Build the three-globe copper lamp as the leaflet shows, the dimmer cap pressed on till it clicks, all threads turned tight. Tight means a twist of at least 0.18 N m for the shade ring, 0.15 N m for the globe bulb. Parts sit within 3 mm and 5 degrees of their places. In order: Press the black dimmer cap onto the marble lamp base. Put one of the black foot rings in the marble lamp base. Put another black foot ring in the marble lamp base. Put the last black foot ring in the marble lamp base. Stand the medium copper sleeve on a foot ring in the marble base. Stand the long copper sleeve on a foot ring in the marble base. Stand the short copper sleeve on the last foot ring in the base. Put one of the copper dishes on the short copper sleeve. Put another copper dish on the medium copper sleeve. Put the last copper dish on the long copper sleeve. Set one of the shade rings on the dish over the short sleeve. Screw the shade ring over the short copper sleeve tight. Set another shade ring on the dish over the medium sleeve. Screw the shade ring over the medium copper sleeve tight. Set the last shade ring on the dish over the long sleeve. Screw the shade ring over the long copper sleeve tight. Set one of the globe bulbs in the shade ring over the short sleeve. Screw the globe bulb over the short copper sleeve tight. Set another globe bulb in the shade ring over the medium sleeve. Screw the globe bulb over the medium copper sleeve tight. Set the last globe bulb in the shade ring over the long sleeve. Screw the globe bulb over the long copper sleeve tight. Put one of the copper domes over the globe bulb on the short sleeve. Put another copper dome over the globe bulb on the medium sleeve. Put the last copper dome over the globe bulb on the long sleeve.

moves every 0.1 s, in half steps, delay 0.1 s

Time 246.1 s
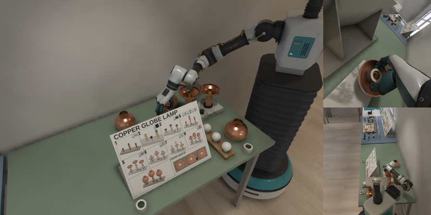C539 R498685466499600501428500431047t516515624i524578625m507578625r490541561l478540556e566643546

R503494499498420499500l501500502
R503494499498420499500
R503494499498418499500r500501501l500500502
R503494499500416500500
R505494498500422500500t499505500i500495500m500495500l500499502
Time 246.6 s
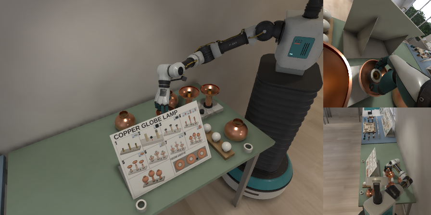C539 R498684466499600501489501401047t516516624i524578625m507578625r490540565l479540558e561638540

R505496498500434500500
R507496499500454500500t500505500i500495500m500495500
Rt500504500i500495500m500495500
R505496502502504501500t500500499i500495500m500495500
R503496503502528501500i500495500m499500500
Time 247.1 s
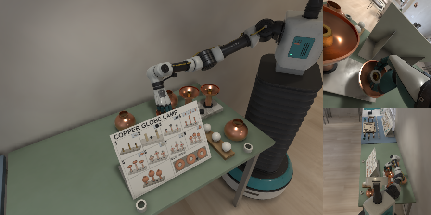C539 R498684465500600500535500406038t515519625i524572625m507572625r490540566l478539560e559636520

R502496505501550503500t500507499i499498499m500498499l501500499
R502496505499568502500t502517498i499495499m500494498r500500498l501501498
R502496505499578502500t503524495i498490497m500489496r500500497l501500497
R501496503500582500500t503523494i498488497m499488496r500500497l501500497
R502496501500582500500i498487497m499487496r500500497
